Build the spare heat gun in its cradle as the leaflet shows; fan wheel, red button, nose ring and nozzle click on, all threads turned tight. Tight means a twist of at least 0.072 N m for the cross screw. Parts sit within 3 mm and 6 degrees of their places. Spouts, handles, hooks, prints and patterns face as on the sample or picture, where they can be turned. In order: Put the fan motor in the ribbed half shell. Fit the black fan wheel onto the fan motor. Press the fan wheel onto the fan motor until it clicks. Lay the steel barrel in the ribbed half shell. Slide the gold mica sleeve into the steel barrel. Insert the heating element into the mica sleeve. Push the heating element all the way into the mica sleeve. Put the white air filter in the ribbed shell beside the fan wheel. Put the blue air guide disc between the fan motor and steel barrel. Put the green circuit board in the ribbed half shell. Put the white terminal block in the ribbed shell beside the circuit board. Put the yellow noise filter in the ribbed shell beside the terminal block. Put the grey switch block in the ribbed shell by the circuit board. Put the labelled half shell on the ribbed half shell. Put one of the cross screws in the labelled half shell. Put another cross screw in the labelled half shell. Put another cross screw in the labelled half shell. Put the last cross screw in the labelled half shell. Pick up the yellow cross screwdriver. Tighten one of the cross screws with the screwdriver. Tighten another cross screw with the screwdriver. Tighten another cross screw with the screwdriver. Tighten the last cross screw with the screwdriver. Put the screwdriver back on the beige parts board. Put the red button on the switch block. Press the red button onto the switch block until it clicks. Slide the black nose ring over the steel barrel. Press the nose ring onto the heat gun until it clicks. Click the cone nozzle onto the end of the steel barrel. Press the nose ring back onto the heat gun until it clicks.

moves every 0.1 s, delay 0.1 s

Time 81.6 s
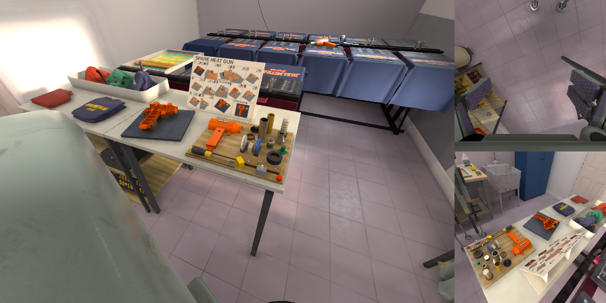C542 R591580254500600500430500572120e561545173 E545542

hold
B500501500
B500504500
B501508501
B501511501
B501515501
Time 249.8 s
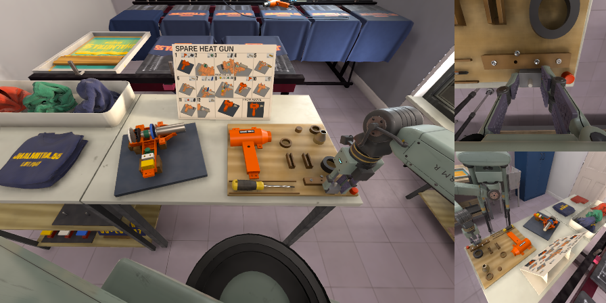C550 R584623319500600500600500496036e592553229 E520550

R500492500
R500485500
R500480499
R500473500
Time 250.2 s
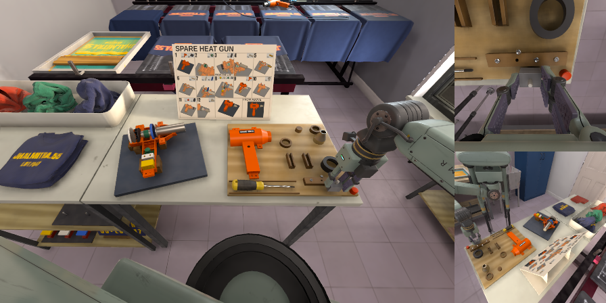C550 R584619319500600500600500496036e591551229 E520550

R498469501
R489469503500499500500e498492503
R477473506500498500500e503503509
R459484510500498500500e504502518
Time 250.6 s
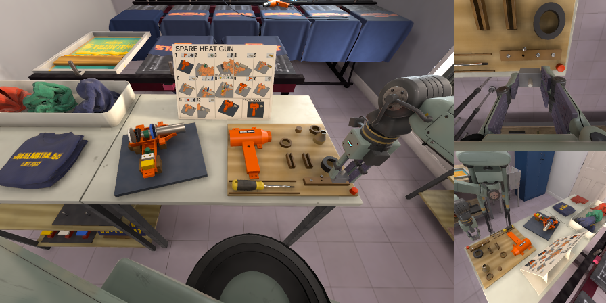C550 R581605320500600500600500497036e590547229 E520550

R445494514500497500500e501492526
R437498516500496500500e502494534
R435499516500496501500e505505543
R434501516500497501500e502503548
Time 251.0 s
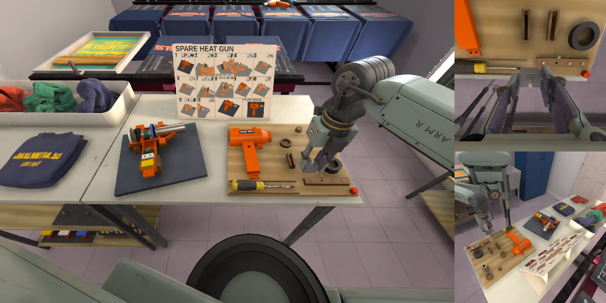C550 R560602325501600500600499501036e591545240 E520550

R435501517500497501500e495495552
R435500516500496501500e493502558
R435500516500496501500e488502561
R433500517500496501500e481500564
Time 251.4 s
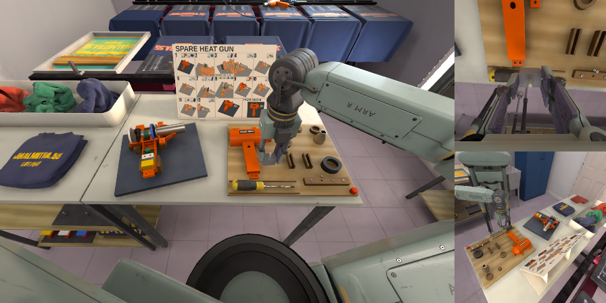C550 R528602333500600500600500507036e590546263 E520550

R434500517501497501500e476506565
R435500517501497501500e470504562
R436500517500496501500
R434500517500496500500e457503558
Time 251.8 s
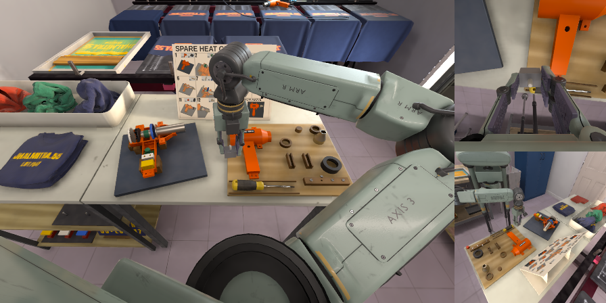C550 R499602340500600500599500512036e579546291 E520550

R434500517501496500500e454509555
R433500517501496501500e448504549
R435500517501497501500e446498539
R435500517501497501500
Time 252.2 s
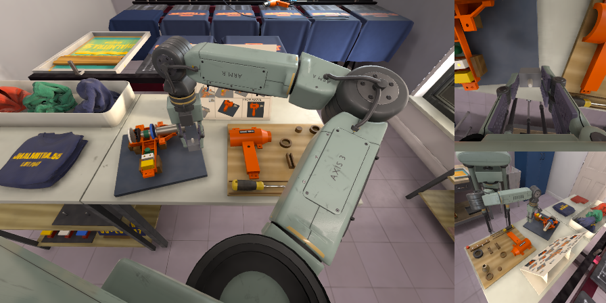C550 R470602347501600499598500518036e558547315 E520550

R435500517501496501500
R433500518501496501500
R437501517501497501500
R455506513501498501500
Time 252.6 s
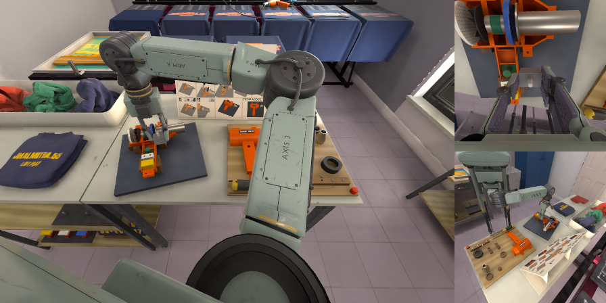C550 R441602354500600499597500524036e531546328 E520550

R474511508501498501500
R490509504
hold
R501500501
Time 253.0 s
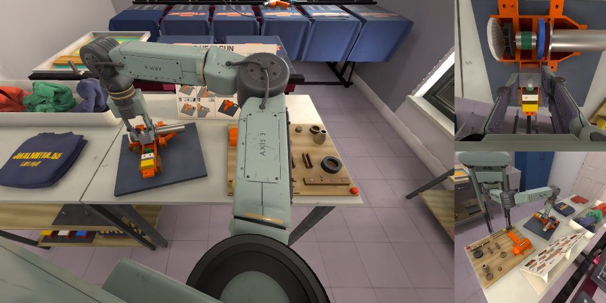C550 R430605357500600500597500526036e518548332 E520550

hold
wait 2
R500501500
R500503500
R500506500
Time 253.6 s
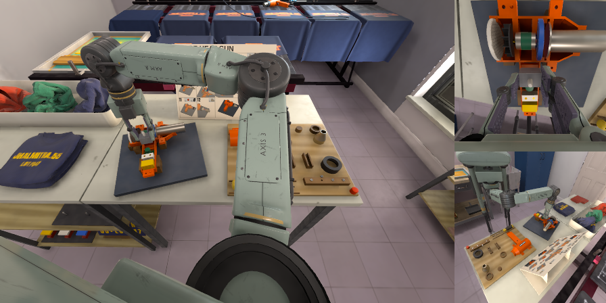C550 R431606357500600500597500526036e518548332 E520550

R500508499500500499500
R500509499
R500509499
R500507499
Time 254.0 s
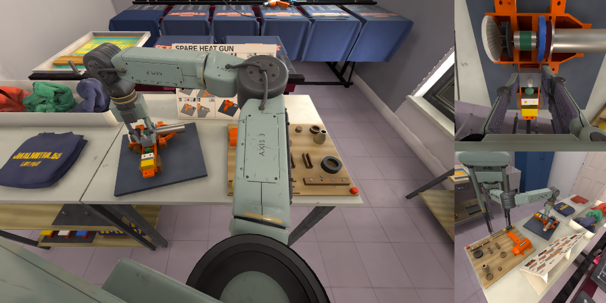C550 R431609357501600500597499526036e518550333 E520550

R500507500
R500507500
R500507500
R500506500
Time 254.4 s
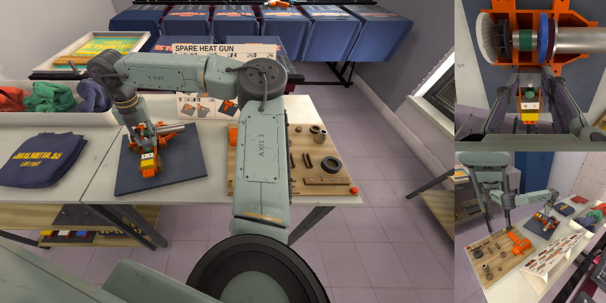C550 R431612357501600500597500526036e518551333 E520550

R500504500
hold
hold
R500500500500500500510
hold
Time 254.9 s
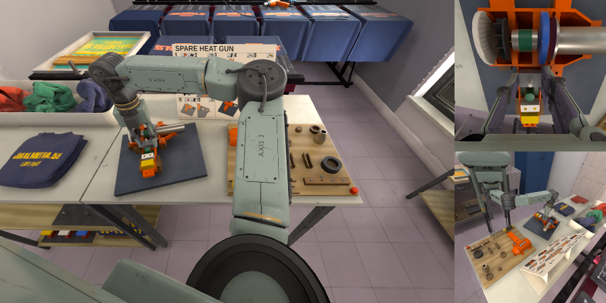C550 R431614357500600500597500526036e518552333 E520550

hold
hold
hold
hold
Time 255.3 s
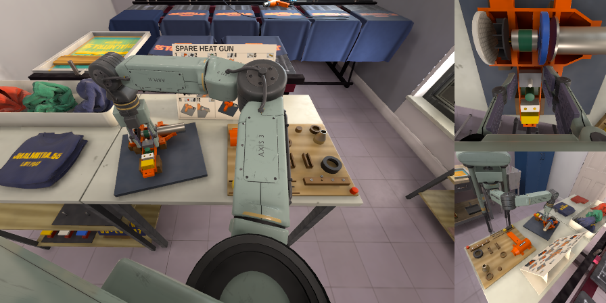C550 R431614357500600500597500526046e518552333 E520550

R500497500
R500493500
R500486500
R501480500
R506477500500501500500
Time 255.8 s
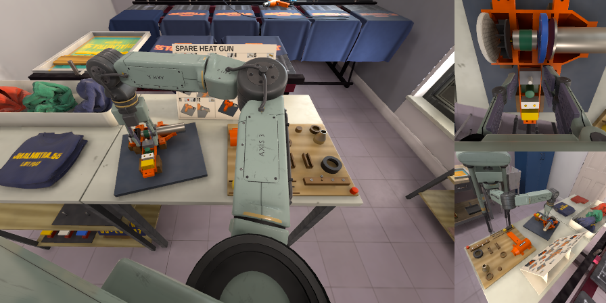C550 R431610357500600500597500526046e518550333 E520550

R513479501
R527487502500502500500
R541496502500503500518
R554505502500503500500e548504489
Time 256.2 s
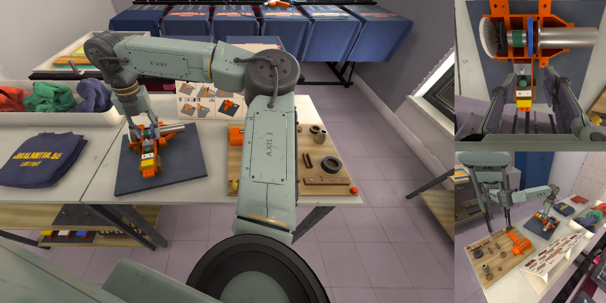C550 R435602357500600500597500525046e523546330 E520550

R562510502499503500500
R564512502499504500500
R566513503500504499500
R565512503500504499500
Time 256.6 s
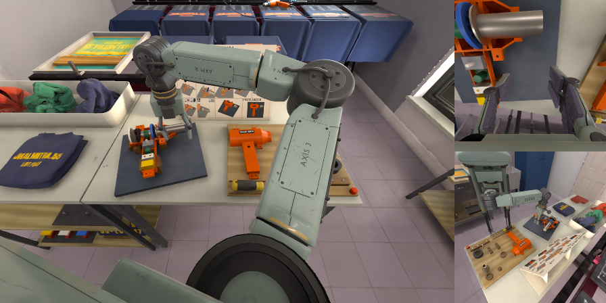C550 R462606358500600500598500519064e546549323 E520550

R564512502499504500500
R565512502499504500500
R564512503500504499500
R560511503500504499500e533511468
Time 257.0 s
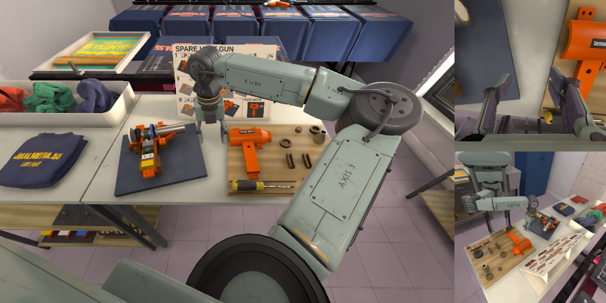C550 R491611359499600500599501513064e567552309 E520550

R553510502500503499500e526511472
R544509502500502499500
R534506501500502499500
R522504501
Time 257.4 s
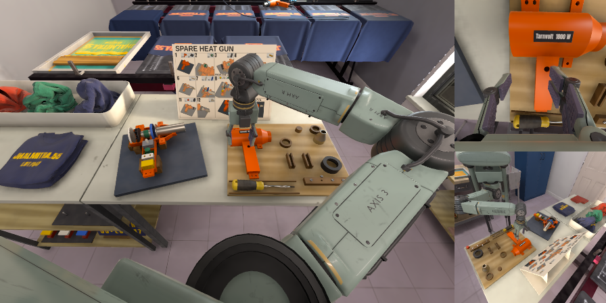C550 R514616360500600500600500508064e579557296 E520550

R513503501500501500500
R506501500
R502500500
hold
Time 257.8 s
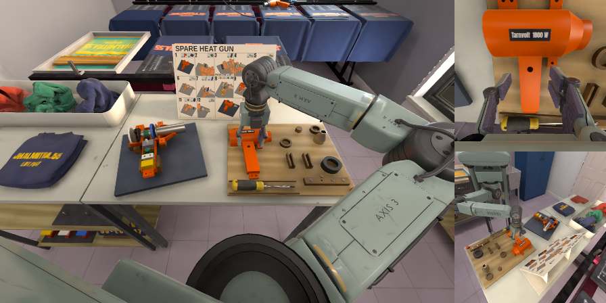C550 R521617360500600500600500507064e582558293 E520550

hold
R499507500
R499514501499500500500
R499518501
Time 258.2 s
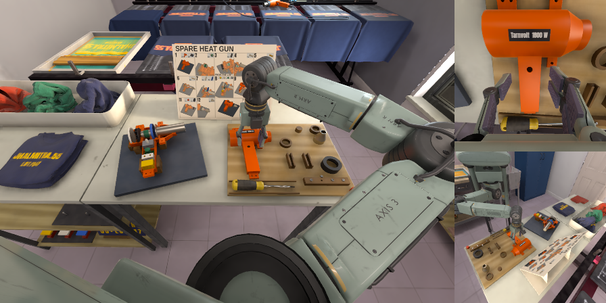C550 R521617360500600501600500507064e582558293 E520550

R499519501
R499514500
R500507500
R500503500
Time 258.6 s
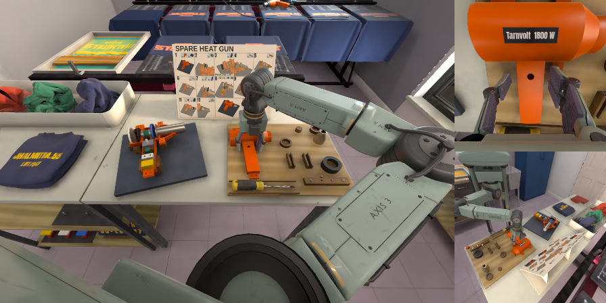C550 R521625361500600499600500507064e582561294 E520550

hold
R500500500
R500500500500500500474
hold
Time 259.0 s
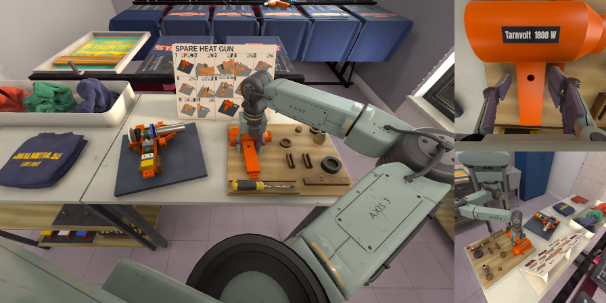C550 R521626361500600500600500507064e582562294 E520550

hold
hold
hold
hold
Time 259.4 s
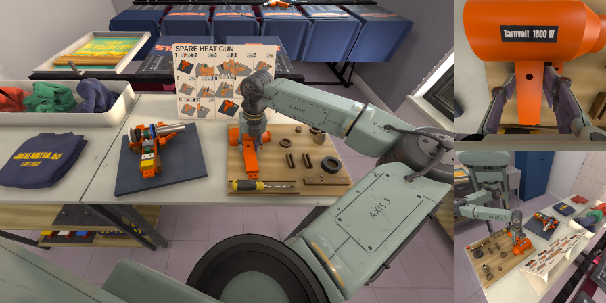C550 R521626361500600500600500507044e582561294 E520550

hold
hold
R500501500500500500494
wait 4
R500498500
R500494500
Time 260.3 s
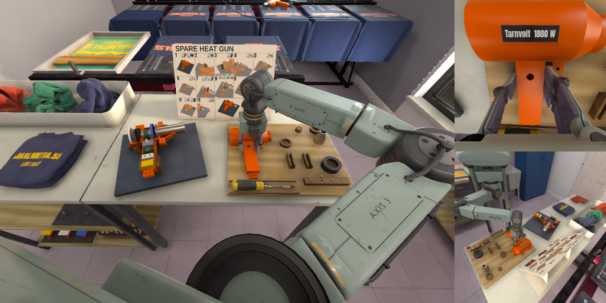C550 R521626361500600500600500507043e582562294 E520550

R500487500
R499482500
R494478500500499500500
R486477501500498500500
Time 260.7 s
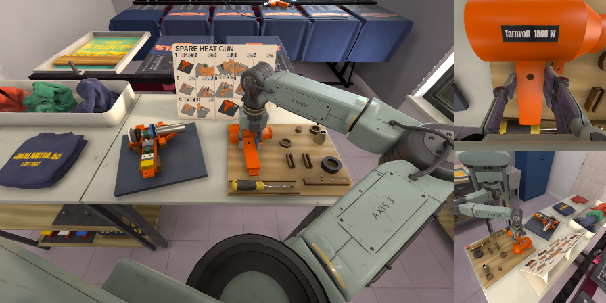C550 R521621361500600500600500506043e582559294 E520550

R471478501500497500500
R458480502500497500500
R445482502500496500500
R438484502500495500500
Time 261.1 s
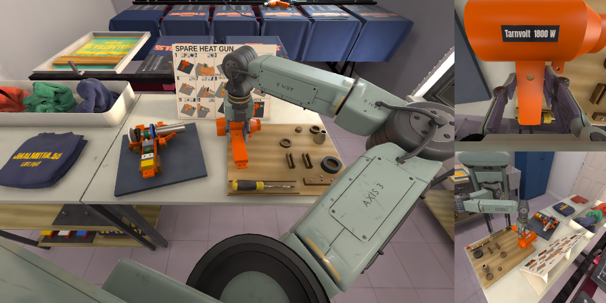C550 R506610361500600500599500511043e576554300 E520550

R436484503500494500500
R438484503500494500500e458493533
R441485502500495501500
R447488502500496501500
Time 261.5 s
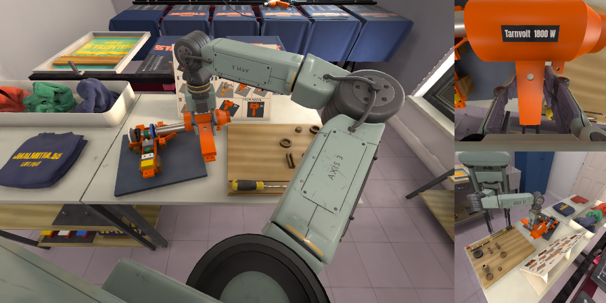C550 R478603362501600499598499520043e558549316 E520550

R456490501501496500500
R466492501501497500500
R477494501
R487496501500499501500
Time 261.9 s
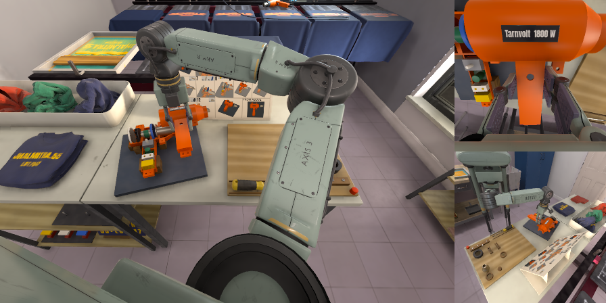C550 R461599363501600499597499524043e543546324 E520550

R495498501
hold
R500500500
hold
R499500500
R496500499
